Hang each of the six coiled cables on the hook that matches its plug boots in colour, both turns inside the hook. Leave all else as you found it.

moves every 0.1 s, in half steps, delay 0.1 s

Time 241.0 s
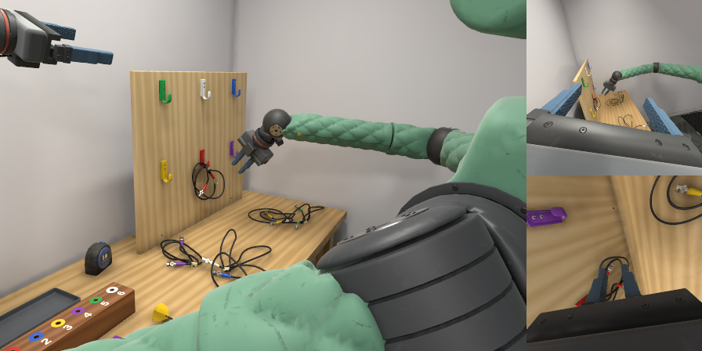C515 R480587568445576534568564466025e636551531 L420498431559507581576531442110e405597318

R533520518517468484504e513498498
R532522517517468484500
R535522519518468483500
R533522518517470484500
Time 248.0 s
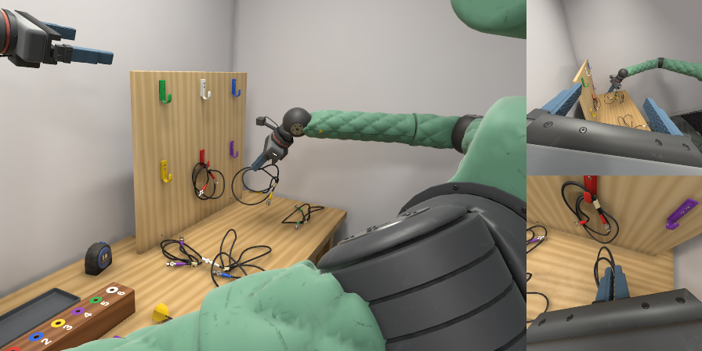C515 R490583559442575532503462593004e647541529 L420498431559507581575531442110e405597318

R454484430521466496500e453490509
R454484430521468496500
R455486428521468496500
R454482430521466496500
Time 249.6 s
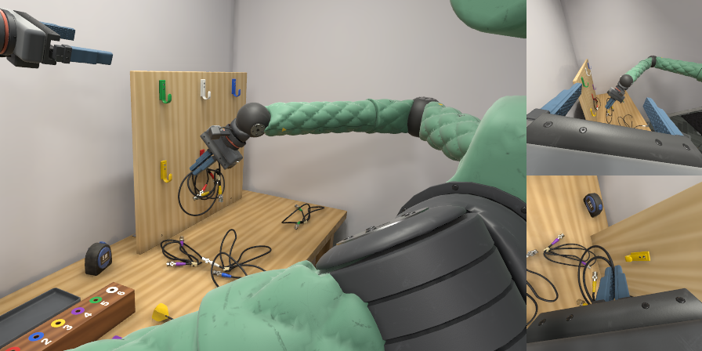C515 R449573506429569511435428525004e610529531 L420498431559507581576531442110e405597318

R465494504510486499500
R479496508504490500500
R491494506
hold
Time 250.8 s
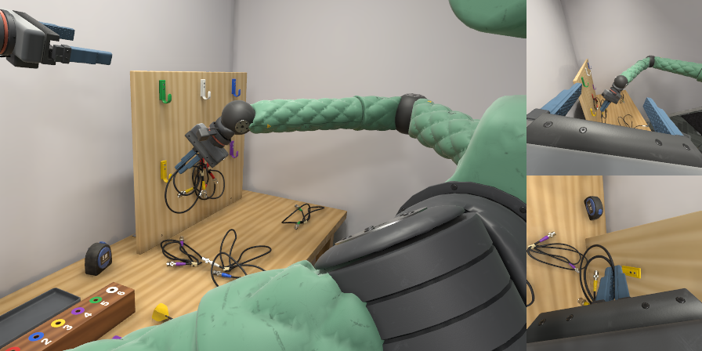C515 R442573507428569508432428514004e605529531 L420498431559507581576531442110e405597318

hold
hold
hold
R496498502
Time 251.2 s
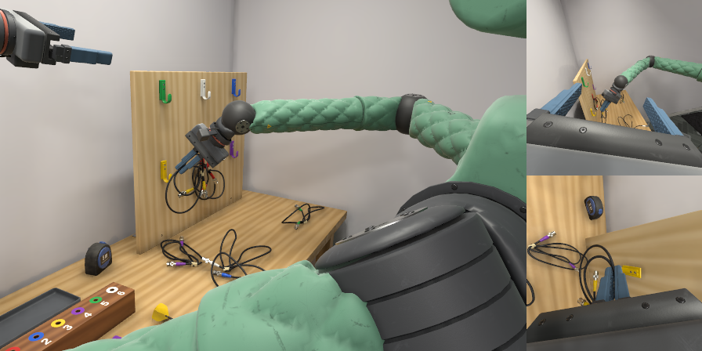C515 R442573507428569508432428514004e605529531 L420498431559507581576531442110e405597318

R487498506503498499500
R475498510503496499500
R467498512500496500500
R464498513500496500500
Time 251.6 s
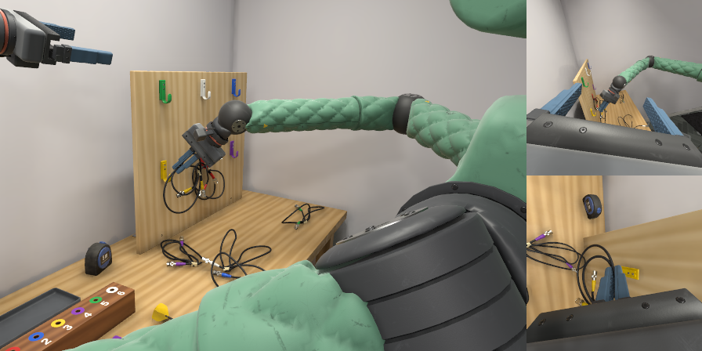C515 R439574508429570508432428513004e602529531 L420498431559507581576531442110e405597318

R466500514
R472504511
R480508506
R490514501e476512497
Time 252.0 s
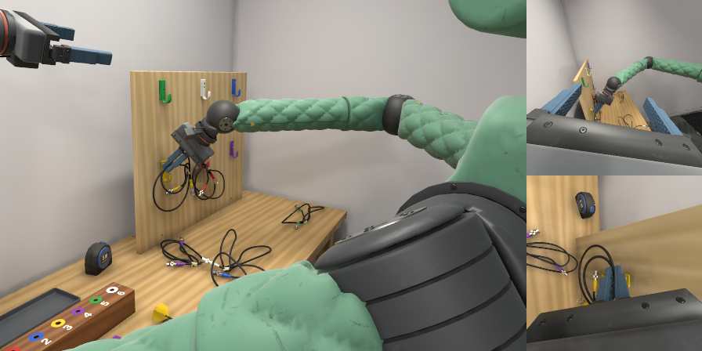C515 R431575511429570507431428512004e595530530 L420498431559507581576531442110e405597318

R497522498e480512497
R501524498
R501522498
R503516499
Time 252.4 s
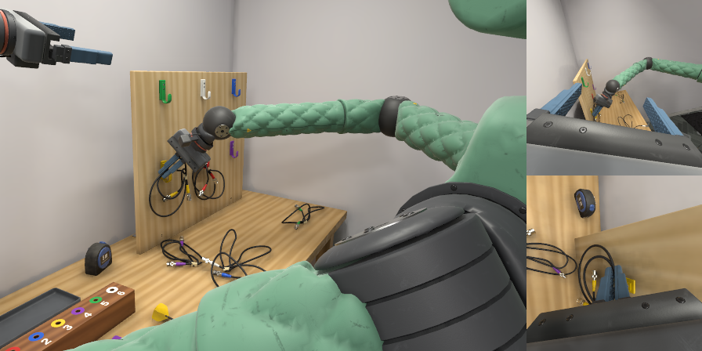C515 R430580511429570507431428512004e594532530 L420498431559507581576531442110e405597318

R504508498
R504502498
hold
R503498499
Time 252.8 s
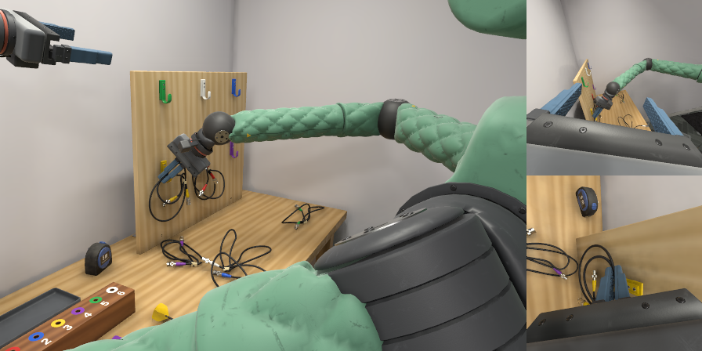C515 R430582511428570507431428511004e594533530 L420498431559507581576531442110e405597318

hold
hold
hold
R505498499499500502513
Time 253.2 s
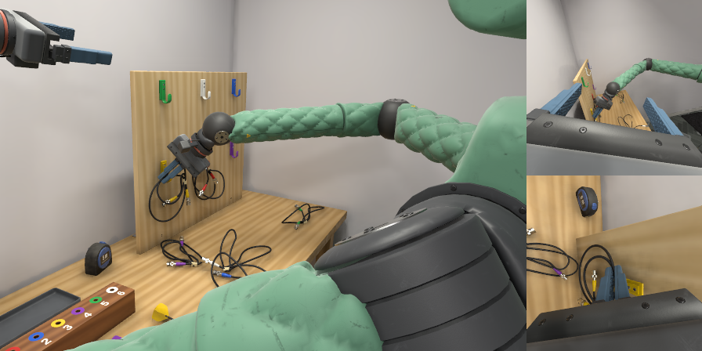C515 R430582511429570507431428511004e594533530 L420498431559507581576531442110e405597318

R507500497
R508502498500500500500
R508502498
R508502498
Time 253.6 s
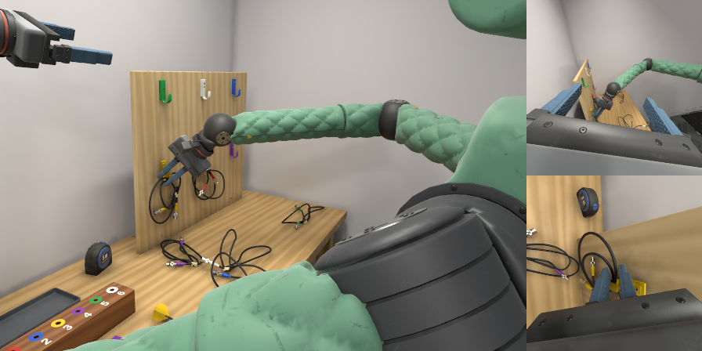C515 R430583511428569507432428512017e594534530 L420498431559507581576531442110e405597318

R507502497
R511494493
R519486484
R536478473
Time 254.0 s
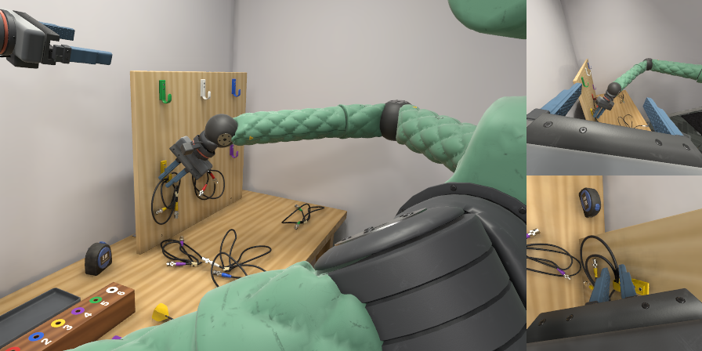C515 R432583510428569507431428512017e595534530 L420498431559507581576531442110e405597318

R548474464
R547478465
R536486473e513492501
R518494485e500498500
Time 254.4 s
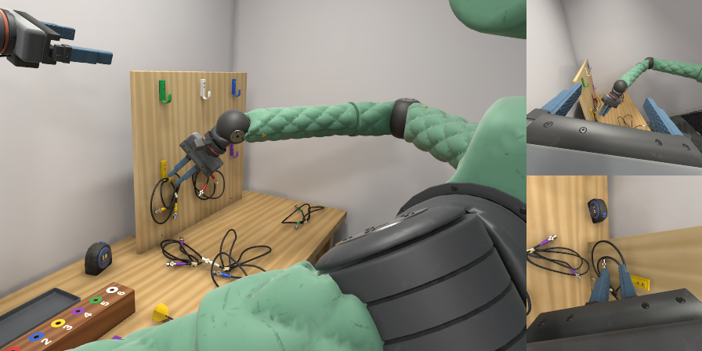C515 R441579503428569507432428512017e602532531 L420498431559507581576531442110e405597318

hold
hold
hold
hold
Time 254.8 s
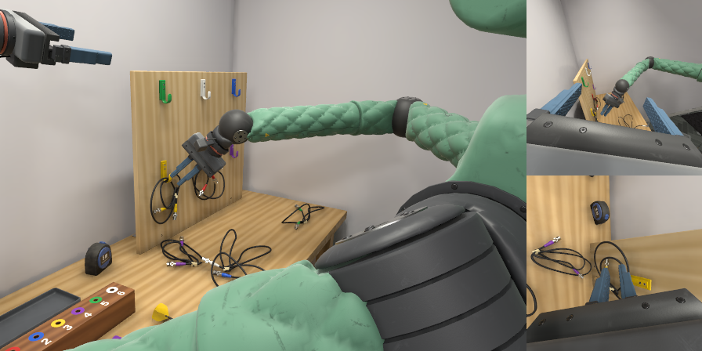C515 R441579502428569507431428512017e603531531 L420498431559507581576531442110e405597318

hold
hold
hold
hold
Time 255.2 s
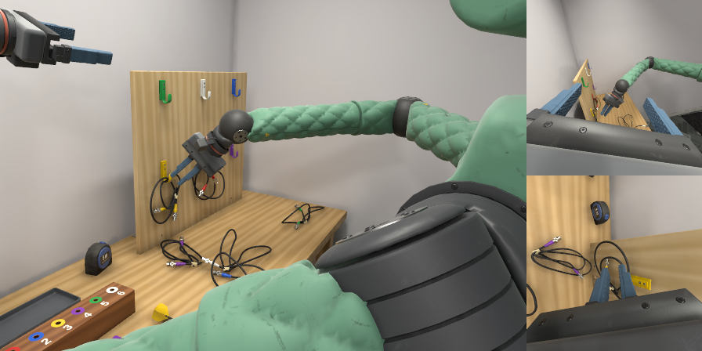C515 R441579502428569507431428512017e603531531 L420498431559507581576531442110e405597318

hold
hold
R504498498499504502500
R504502498496508502500
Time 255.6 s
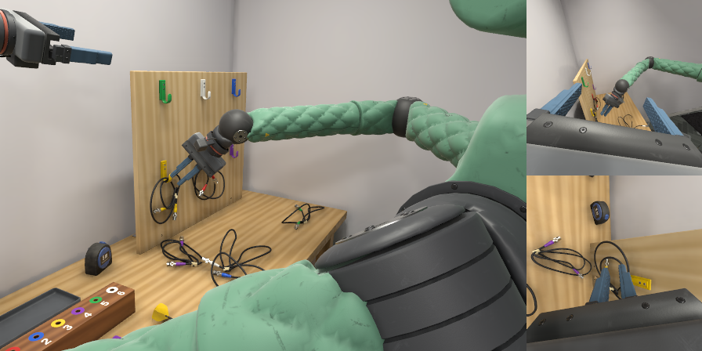C515 R441579502428569507432428513017e603531531 L420498431559507581576531442110e405597318

R501508498491514504500
R501512498487520506503
R499516497484526507500
R500522496481532507505
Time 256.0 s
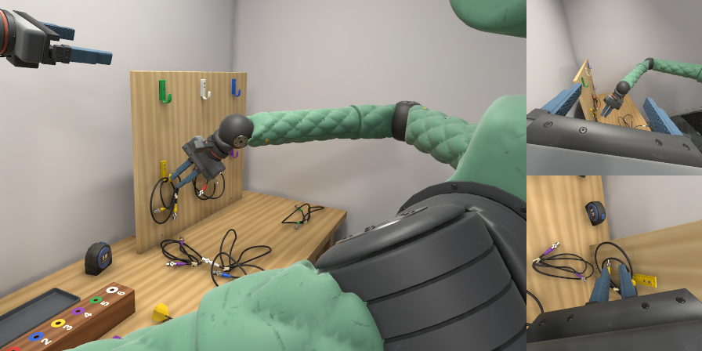C515 R441582501427568511437427528020e602536531 L420498431559507581576531442110e405597318

R499520495481532507500
R499522495481532507500
R500520496480534509500e479540496
R500522496480534509504e479540496
